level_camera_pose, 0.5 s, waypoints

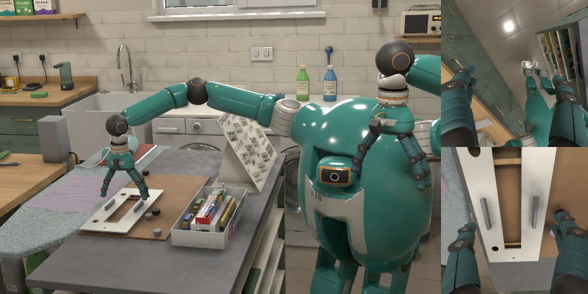R -350 683 1674, 0 100 -1, 97 -1 -22, 126, tips 0 -75 146, 12 74 146, -12 74 147. L 324 406 1043, 0 100 0, -72 0 69, 126, tips 0 75 145, 12 -74 147, -12 -74 147. Base. Camera 1647, -1 30 95, 100 5 0
R413671668500600499597499478126t500500500i500500500m500500500 L581601511500600500428500569126t500500500i500500500m500500500 B500500500

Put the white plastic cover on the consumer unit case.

R411675670500600499597499478122t500505500i500494500m500495500 L581602511
